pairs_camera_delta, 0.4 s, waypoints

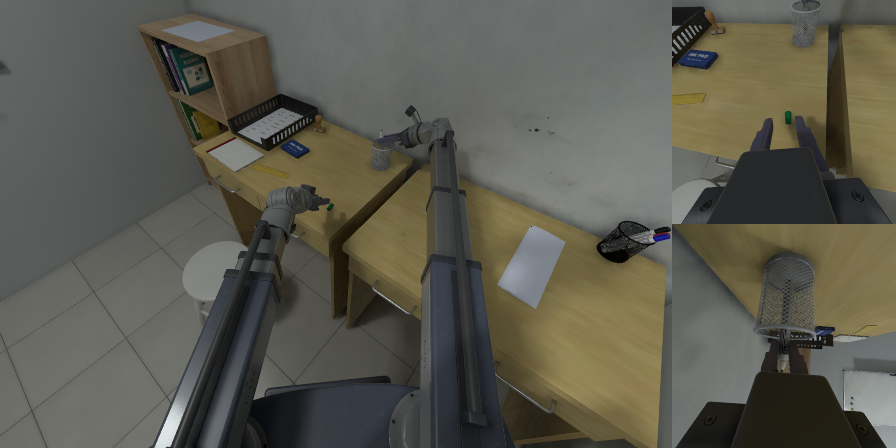R 179 -320 1045, -62 -12 78, -70 54 -47, 14. L -48 -79 878, 32 -11 94, 91 31 -27, 32. Camera 1449, 0 -66 -76

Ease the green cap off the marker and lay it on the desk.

R: position x=-5 y=+6 z=+13 rotation rx=-2.6 ry=+2.0 rz=-1.7 grip=-14 | L: position x=+0 y=+0 z=+0 rotation rx=+0.1 ry=+0.0 rz=+0.0
